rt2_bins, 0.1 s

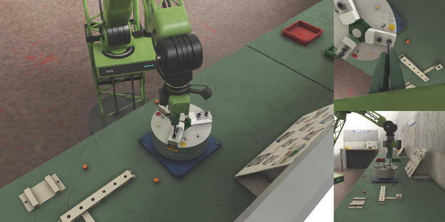R 850 76 198, 0 0 -100, 100 -7 0, 5. Base. Camera 1393 -103 838, -67 19 -72, 25 97 2

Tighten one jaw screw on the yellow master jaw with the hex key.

0 129 128 127 128 130 159 255 128 128 128
